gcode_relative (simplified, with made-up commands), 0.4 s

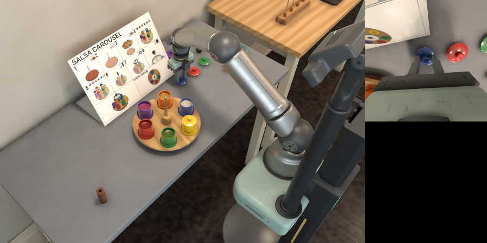R 628 -71 29, 0 0 -100, -12 -99 0, 31. Base. Camera -180 816 1203, 42 -47 -78, -74 -67 0

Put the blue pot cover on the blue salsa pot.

G91 G1 X-0.3 Y0.4 Z4.3 A0.0 B0.0 C0.0 S0.0
